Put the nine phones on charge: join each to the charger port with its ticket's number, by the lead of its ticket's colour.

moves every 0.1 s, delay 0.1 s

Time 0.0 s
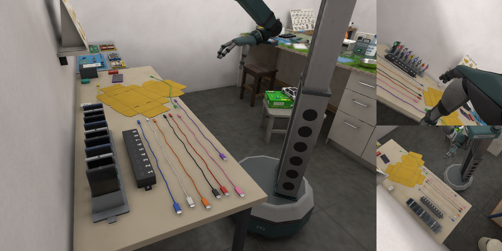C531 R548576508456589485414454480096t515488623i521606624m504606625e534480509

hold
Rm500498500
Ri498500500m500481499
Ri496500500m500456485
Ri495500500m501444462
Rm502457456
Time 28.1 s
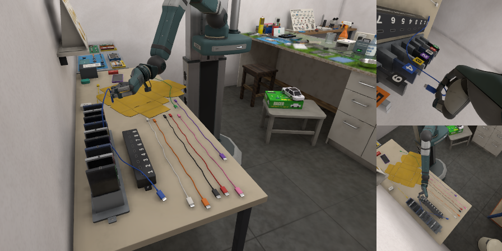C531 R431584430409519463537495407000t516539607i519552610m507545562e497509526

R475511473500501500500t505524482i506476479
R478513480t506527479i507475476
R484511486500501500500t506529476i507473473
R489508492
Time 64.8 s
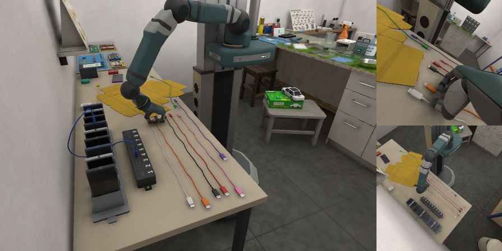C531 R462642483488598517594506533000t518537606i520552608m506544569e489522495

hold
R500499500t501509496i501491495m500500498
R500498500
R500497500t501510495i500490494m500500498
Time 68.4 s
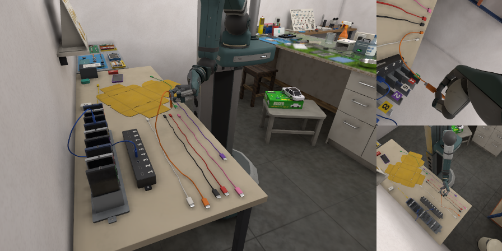C531 R485583424411518459542500409000t517539607i519552609m506544564e527483487

Rt502515490i503485488
Rm500500499
hold
hold
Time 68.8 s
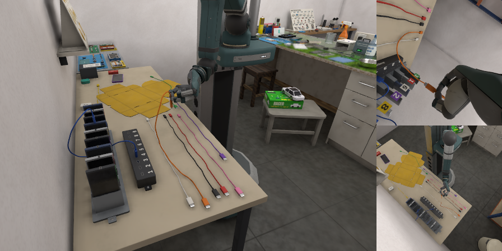C531 R485583424411517459542499409000t517539607i519552609m506545562e527483487

B499500500
B491500496
R500500500 B477500489
B462501479
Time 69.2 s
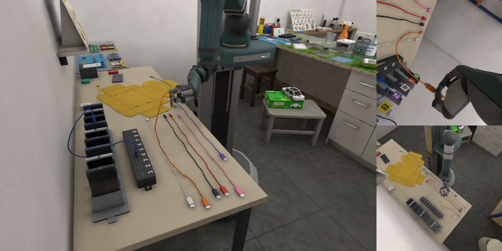C531 R484583425411517459542500409000t517539607i519552609m506545562e525483491

R498499503499500500500 B451502470
B444502468
B442502470
B444502471
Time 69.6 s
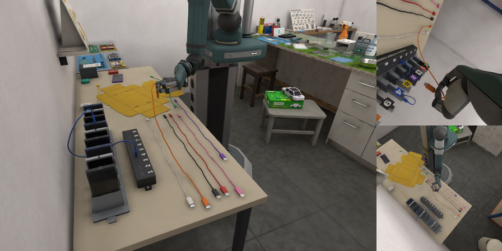C531 R468583448408517465535499406000t517539607i519552609m506545562e515483508

B450502474
B460502480
B474501487
R501500498 B488501496
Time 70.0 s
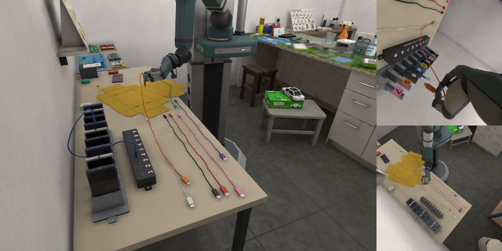C531 R452583477405517473528499404000t517539607i519552609m506545562e503483534

B491501505
B481501513
B465500521
B452500527
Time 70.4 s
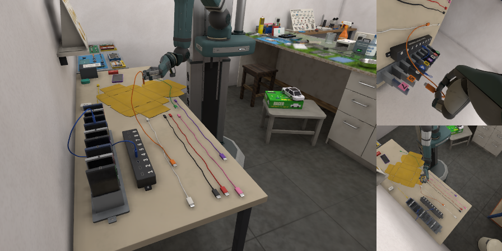C531 R452583481406517471529499404000t517539607i519552609m506545562e503483541

R501499502 B444499530
B442499532
B443499531
B449499527
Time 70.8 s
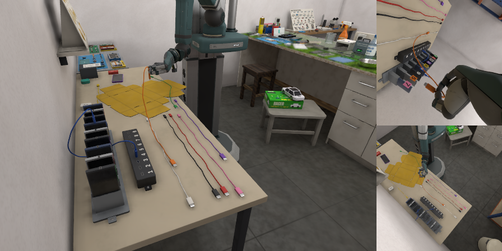C531 R457583496408517464537499407000t517539607i519552609m506545562e502483557

B459500522
R500501498 B472500515
B486500508
hold
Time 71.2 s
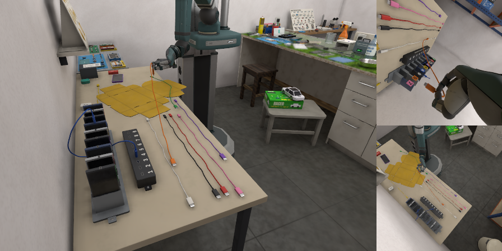C531 R459582509411517458543499410000t517539607i519552609m506545562e500483573

hold
hold
R499499501
hold
